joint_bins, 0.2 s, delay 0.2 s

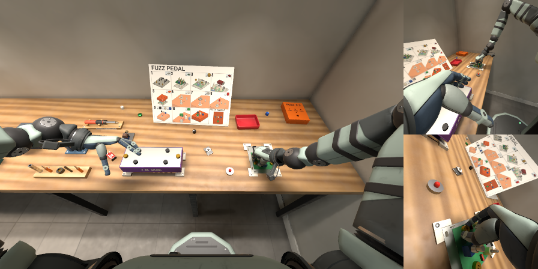R joints 128 29 -5 119 -19 16 -61, 455 -243 32, 0 0 -100, 87 50 0, 3, tips 11 29 104, 14 53 105, 6 37 62, -8 35 55. L joints 154 43 -19 111 -39 -58 -35, 354 239 225, -56 -51 -66, -67 75 -1, 81, tips 13 10 103, 18 -89 104, 3 -89 105, -11 -90 102. Torso joints 738. Base. Head 0 52. Camera 130 0 644, 62 0 -78, 0 -100 0

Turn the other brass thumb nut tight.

128 128 128 128 128 128 128 32 128 126 128 128 130 128 128 128 128 128 128 128 128 128 128 128 128 128 128 255 128 128 128 128 128 128 128 128 128 128 128 128 128 128 128 128 128 128
